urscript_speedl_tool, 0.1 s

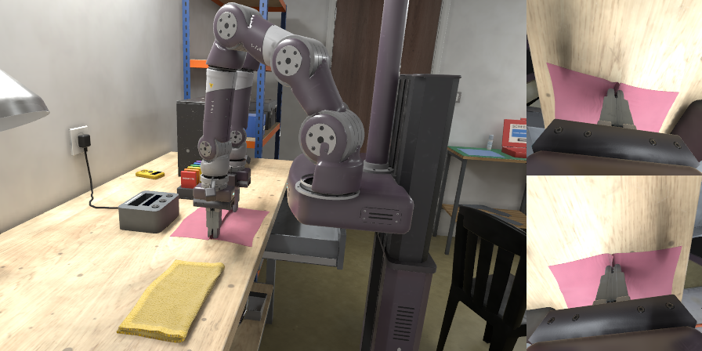R -76 396 1046, 0 100 0, 98 0 -17, 2. L -112 396 861, -1 100 0, -99 -1 16, 3. Base. Camera 562, 1 27 96, 100 -4 0

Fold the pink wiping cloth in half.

speedl(in_tool([0.000, 0.000, 0.000, 0.00, 0.00, 0.00]), a=5) # right
rq_move(255) # right
speedl(in_tool([0.000, 0.000, 0.000, 0.00, 0.00, 0.00]), a=5) # left
rq_move(240) # left
set_base([0.000, 0.000, 0.00])
